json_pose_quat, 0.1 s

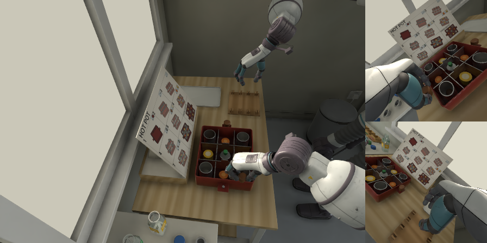R 554 -97 215, 0 1 -100, 96 27 0, 44, tips 21 26 153, 33 90 154, 9 90 154. L 573 379 139, 1 0 -100, -99 17 -1, 22, tips 21 -36 153, 34 -78 154, 9 -79 154. Base. Camera 654 819 928, 18 -64 -74, -98 -18 -9
{"right": {"position": [0.554, -0.097, 0.215], "rotation": [0.003, -0.605, -0.796, -0.002], "gripper": 0.044, "thumb": [0.021, 0.026, 0.153], "index": [0.033, 0.090, 0.154], "middle": [0.009, 0.090, 0.154]}, "left": {"position": [0.573, 0.379, 0.139], "rotation": [0.003, -0.644, 0.765, -0.004], "gripper": 0.022, "thumb": [0.021, -0.036, 0.153], "index": [0.034, -0.078, 0.154], "middle": [0.009, -0.079, 0.154]}, "base": [0.000, 0.000, 0.000]}

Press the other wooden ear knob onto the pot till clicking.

{"right": {"position": [0.555, -0.096, 0.214], "middle": [0.009, 0.091, 0.154]}, "left": {"position": [0.597, 0.386, 0.138], "rotation": [0.005, -0.705, 0.709, 0.000], "gripper": 0.007, "thumb": [0.022, -0.056, 0.147], "index": [0.032, -0.069, 0.151], "middle": [0.008, -0.069, 0.150]}}
